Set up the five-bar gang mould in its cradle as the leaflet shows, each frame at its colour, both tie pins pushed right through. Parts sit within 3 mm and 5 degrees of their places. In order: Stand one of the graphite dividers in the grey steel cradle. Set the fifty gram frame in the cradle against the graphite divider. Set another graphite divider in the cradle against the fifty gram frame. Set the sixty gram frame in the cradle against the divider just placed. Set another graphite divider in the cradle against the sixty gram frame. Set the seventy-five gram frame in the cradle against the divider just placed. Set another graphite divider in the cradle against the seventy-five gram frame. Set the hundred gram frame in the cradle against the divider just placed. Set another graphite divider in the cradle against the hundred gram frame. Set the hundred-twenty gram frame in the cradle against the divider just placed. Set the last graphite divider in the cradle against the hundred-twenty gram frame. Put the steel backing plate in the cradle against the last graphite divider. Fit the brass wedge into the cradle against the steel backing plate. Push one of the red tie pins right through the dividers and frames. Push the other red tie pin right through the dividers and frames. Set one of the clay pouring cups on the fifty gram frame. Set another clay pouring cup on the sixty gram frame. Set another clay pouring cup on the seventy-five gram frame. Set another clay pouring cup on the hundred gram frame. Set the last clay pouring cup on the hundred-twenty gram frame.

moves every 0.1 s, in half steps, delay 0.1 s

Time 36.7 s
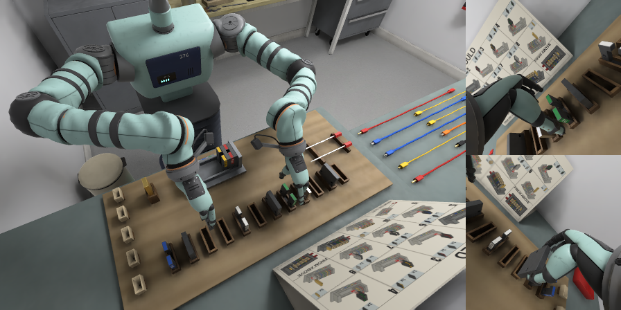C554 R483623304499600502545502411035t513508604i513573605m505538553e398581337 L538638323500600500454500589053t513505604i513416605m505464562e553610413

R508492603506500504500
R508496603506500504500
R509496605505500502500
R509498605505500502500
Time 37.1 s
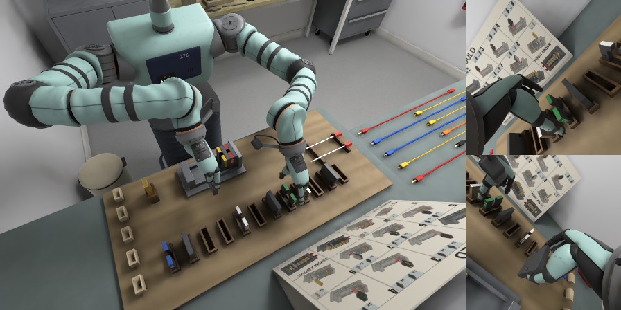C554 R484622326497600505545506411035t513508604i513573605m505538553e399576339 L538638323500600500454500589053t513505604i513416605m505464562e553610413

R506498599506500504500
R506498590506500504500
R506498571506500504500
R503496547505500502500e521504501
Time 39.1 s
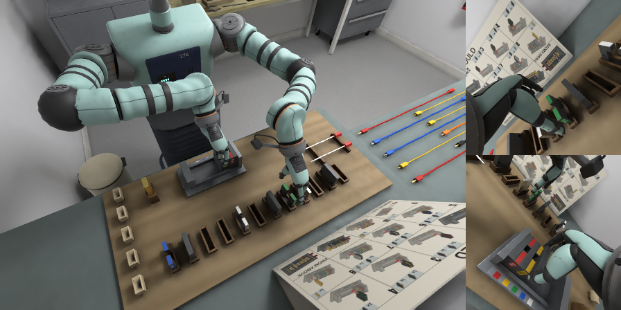C554 R488639351495600506546508411035t511508604i512573605m505538553e412580340 L537638323500600500454500589053t513505604i513416605m505464562e553610413

R495512509489500496500
R496508506494500496500
hold
hold
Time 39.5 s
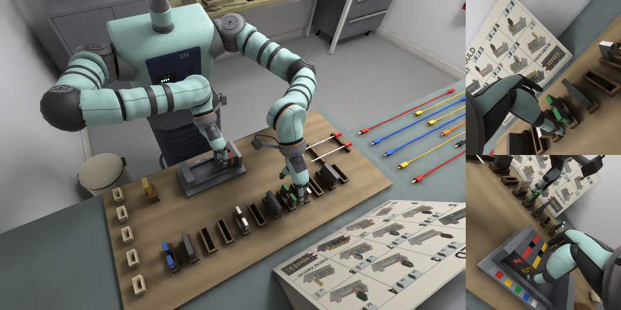C554 R488641352498600499546500411035t513508604i512573605m505538553e412580340 L538638323500600500454500589053t513505604i513416605m505464562e553610413

hold
hold
Rt502513499i501487499 L499510503t500497500i500503500
R499498503t500504500i500496500 L497524504t500492500i500508500
R499496503t500499500i500501500 L496528502t500488500i500512500
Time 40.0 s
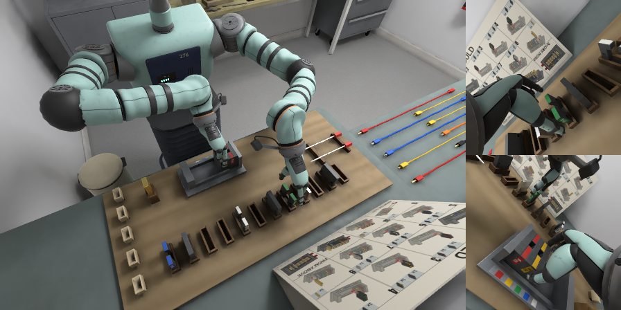C554 R487641352498600499546500411035t513508604i512573605m505538553e412580340 L537640323500600500454500589051t513504605i513418606m505464562e553610413

Rt500498500i500501500 L498526501t500489500i500511500
R499494503t500498500i500501500 L499514503t500499500i500501500
R499488503t500498500i500502500 Lt500495500i500505500m500500499
R499472503t500493500i500506500m500500501 Lt500489500i500511500m500500497
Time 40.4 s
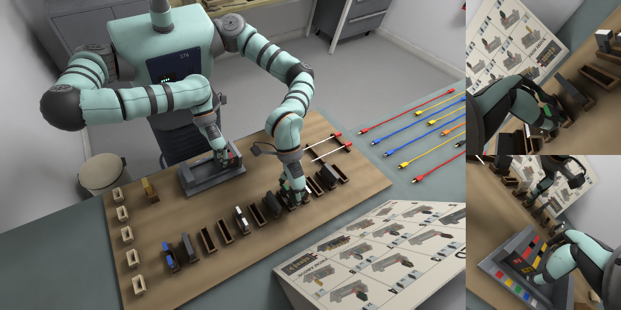C554 R488641352498600499546500411038t513506604i512576605m505538553e412580340 L537645323500600500454500589039t513496605i513426606m505464562e552613413

R496456497t500489500i500510500m500499505 Lt500483499i501517499
R489442478i500508500m500498506 Lm500500497
R480440454i500503500m500499506e455486495 Lt501483498i501516498m500500497
R468460429m500500505
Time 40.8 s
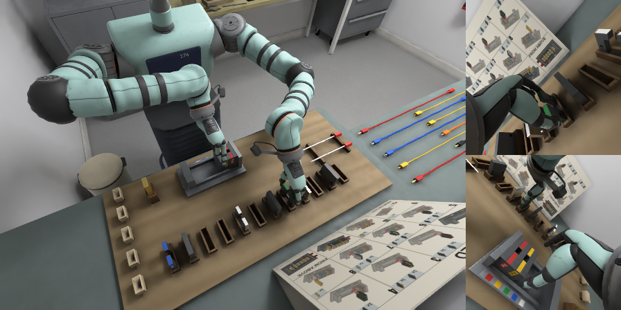C554 R486631349498600499546500411053t512496604i512586605m505536558e409575341 L538645323500600500454500589035t513494605i513428606m505464559e553613413

R459486411 Lm500500497
R458500405
R459502407501500497500m500500501
R459502407m500500501 Lm500500498
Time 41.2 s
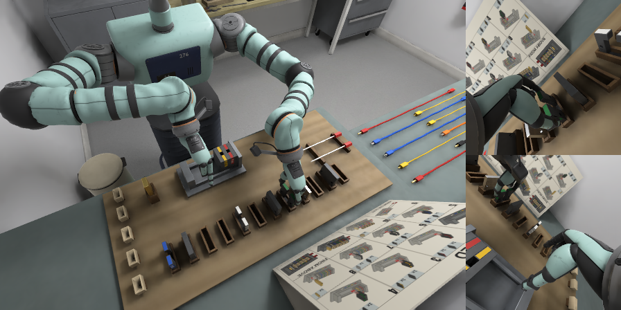C554 R478628330498600500546501411052t513495604i512583606m505537561e396576339 L537645323500600500454500589035t513493604i512428605m505463556e552613413

R459502407
R459502407
R461504406499500498500 L499494503m500499498
R462504408 L499478503
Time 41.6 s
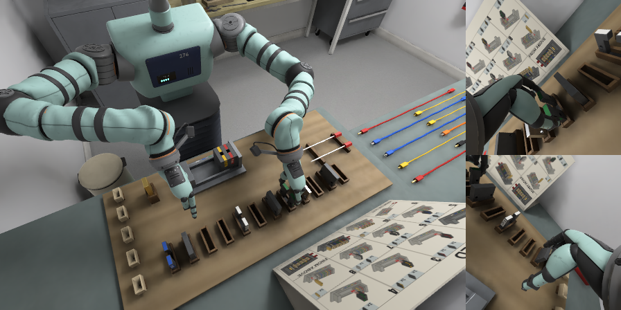C554 R469630308499600501546501411052t513495604i512583606m505537562e385580338 L537645323500600500454500589035t513493604i512428605m505463554e552613413

R461504410 L499458503
R462514414 L497432504
R466524425 L490412507501500502500
R479528452 L465414519504500503500
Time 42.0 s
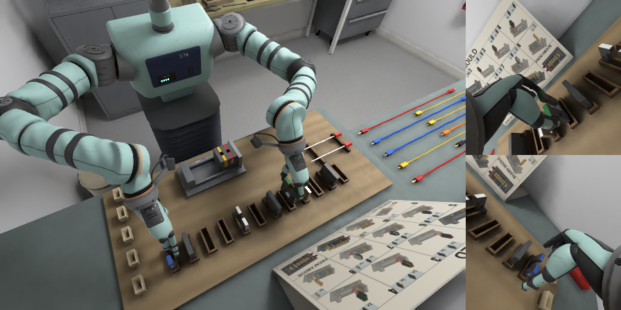C554 R461633288500600501546501411052t513495604i512583606m505537562e381585337 L537634323500600500454500589036t513493604i512428605m505462553e553609413

R489528478 L437430531505500502500
R496518495 L418458542505500502500
L407480547
L404492549504500503500
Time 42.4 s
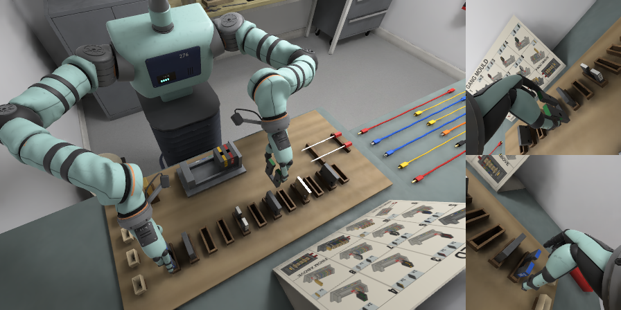C554 R459638283500600501546501411052t513495604i512583606m505537562e381589337 L523622330499600503454497589036t513493604i512428605m505462553e551600411

L404496549506500504500
L403496547506500504500
L403496547506500504500
L406498548506502504500
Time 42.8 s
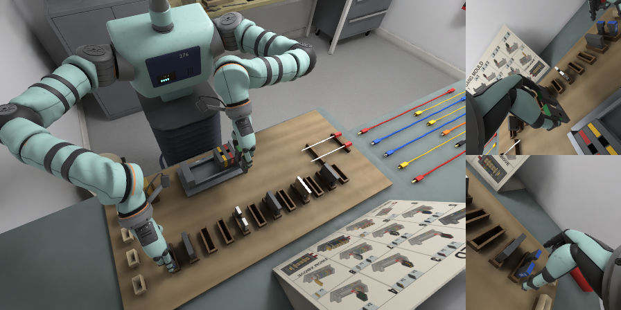C554 R459638283500600500546500411052t513495604i512583606m505537562e381589337 L502622340497600506454494589036t513493604i512428605m505462553e548594408

L415496544506502504500
L434496534506500504500
L456498524506500504500e480494485
L478498515
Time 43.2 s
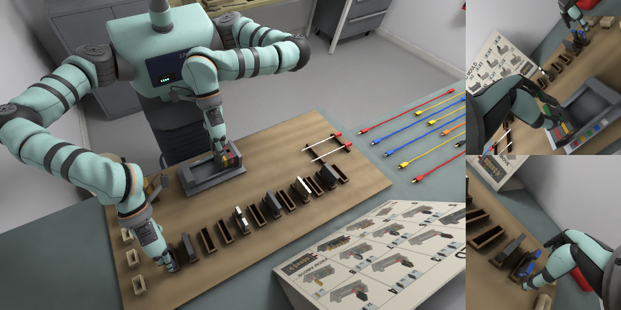C554 R459638283500600500546500411052t513495604i512583606m505537562e381589337 L485621348495599510455489589036t513493604i512428605m505462553e541586403

L495496507
Lt500484499
hold
hold
hold
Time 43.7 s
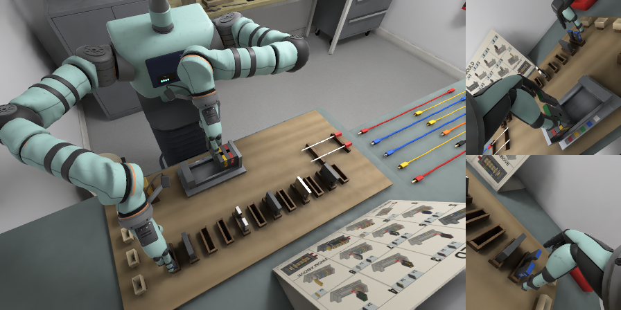C554 R459638283500600500546500411052t513495604i512583606m505537562e381589337 L484622349495599511455488588036t513494604i512429605m505462553e540586402

L501526502498500501500
L504554503496500502500
L504564505
L504560505e506558499
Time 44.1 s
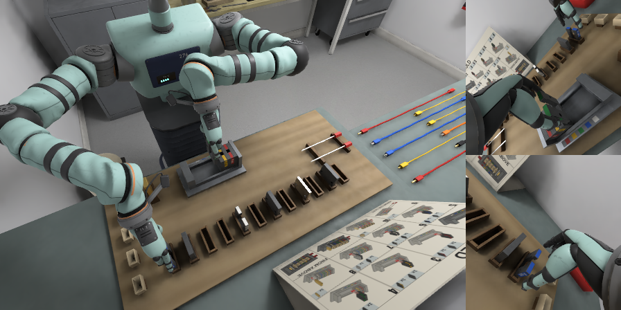C554 R459638283500600500546500411052t513495604i512583606m505537562e381589337 L484628349494599510455488589036t513494604i512429605m505462553e541591402

L504542505
L504520505
L506506504
L507500501
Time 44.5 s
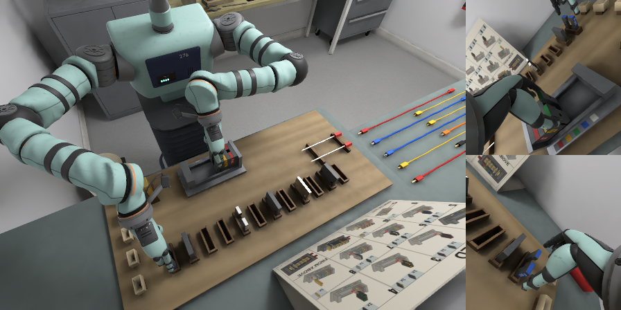C554 R459638283500600500546500411052t513495604i512583606m505537562e381589337 L485637349494599510455488589036t513494604i512429605m505462553e542599402

L506502504495500498500
L504506509491500495500
L499510512488500495500
L496510511488500493500
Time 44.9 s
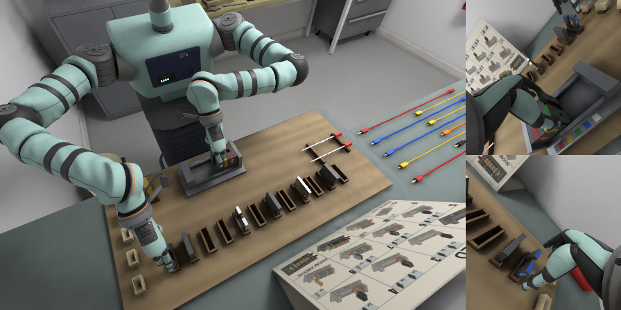C554 R459638283500600500546500411052t513495604i512583606m505537562e381589337 L486639350495600507455492589036t514494605i512429605m505462553e543600403

L497510508490500494500t498482498i502515499
L496506506495500498500
L498502505497500499500
hold
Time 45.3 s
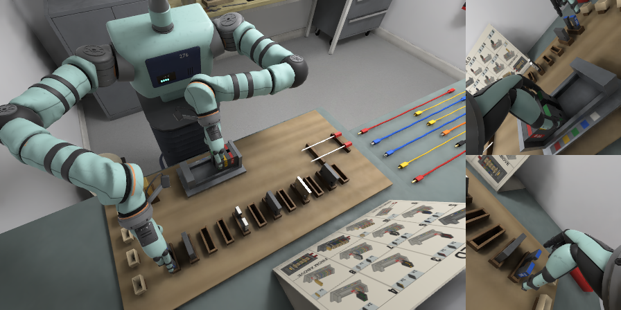C554 R459638283500600500546500411052t513495604i512583606m505537562e381589337 L485641351499600500455500589036t512494604i513429605m505462553e543601403

hold
Lt500488499i500513499
Lt500496500i500504500
L501496502t500501500i500499500
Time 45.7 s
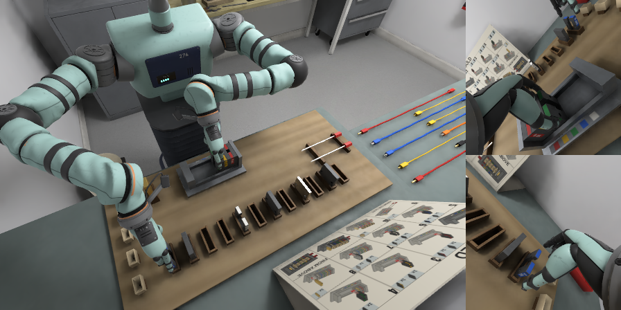C554 R459638283500600500546500411052t513495604i512583606m505537562e381589337 L485642351499600499455500589036t512493604i513428605m505462553e543601403

Lt500501500i500498500
L500494504t500502500i500498500
L500488504t500502500i500498500
L499472503t500505500i500495500m500500501
L503454501t501509500i500490500m500501505
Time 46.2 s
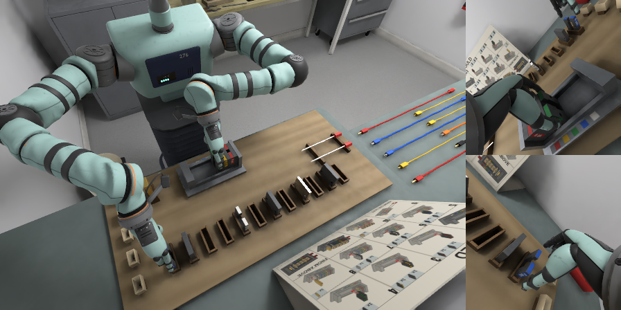C554 R459638283500600500546500411052t513495604i512583606m505537562e381589337 L485641351499600499455500589040t512496604i513426605m505462553e543600403

L522442485i500492500m500500505
L542440468m500500505
L564462453m500500505e518518514
L578488442
